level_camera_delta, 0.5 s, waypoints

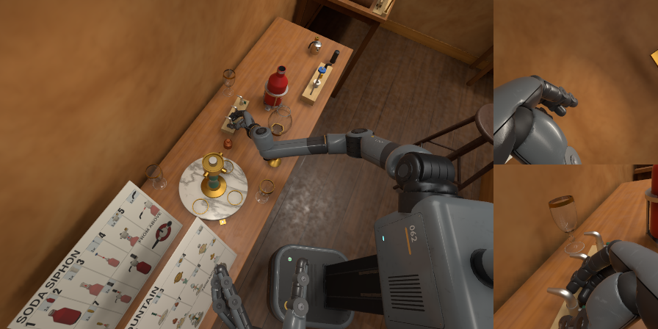R 29 960 674, -73 64 23, 29 0 96, 26, tips 16 26 123, 25 69 125, 6 68 124, -13 40 66. L 63 395 25, -10 -7 99, 99 2 10, 96, tips 17 13 122, 29 -106 123, 6 -107 125, -18 -107 121. Base. Camera 1012, 9 90 44, 99 -10 0

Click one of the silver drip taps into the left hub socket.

R500500500500500500484t500507500i499490500m500492501r500500500 L500500500 B500500500
